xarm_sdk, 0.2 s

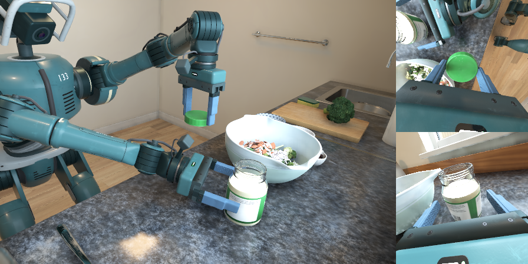R 745 123 62, 90 42 -16, 42 -91 0, 110. L 580 177 172, 1 0 -100, -100 6 -1, 70. Camera 964 -315 410, -56 72 -41, 77 64 8
right.set_servo_cartesian([745.0, 122.6, 62.2, 178.3, -81.0, 26.7])
right.set_gripper_position(850)
left.set_servo_cartesian([579.6, 177.4, 172.0, -179.6, 0.2, -93.4])
left.set_gripper_position(540)

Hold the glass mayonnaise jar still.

right.set_servo_cartesian([768.4, 131.7, 57.2, 177.8, -81.1, 27.2])
left.set_servo_cartesian([579.6, 177.1, 171.7, -179.6, 0.2, -93.4])
left.set_gripper_position(463)
